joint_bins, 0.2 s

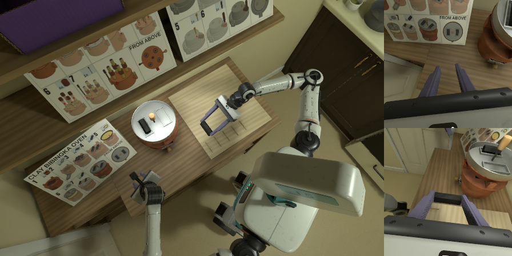R joints 81 74 -82 123 -71 45 -28, 436 -137 183, 28 71 -65, 93 -37 0, 74. L joints 88 57 -77 112 -111 82 54, 551 261 188, 50 -1 -87, 0 -100 1, 42. Torso joints 385. Base. Camera 293 207 1229, 18 -26 -95, -82 -57 0

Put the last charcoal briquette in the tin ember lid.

148 98 125 113 118 133 157 128 129 128 129 128 129 129 128 83 126 128 128 128
